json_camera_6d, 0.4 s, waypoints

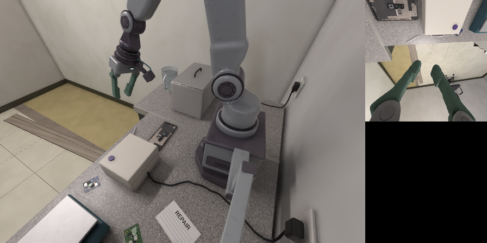R -204 -100 515, -38 67 65, -64 32 -70, 24. Camera 551, 0 -73 -69
{"arm": {"position": [-0.204, -0.100, 0.515], "rotation": [0.673, 0.674, -0.303, -0.637, 0.321, -0.701], "gripper": 0.024}}

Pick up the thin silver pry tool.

{"arm": {"position": [-0.211, -0.083, 0.538], "rotation": [0.930, 0.366, 0.037, -0.205, 0.598, -0.775], "gripper": 0.024}}
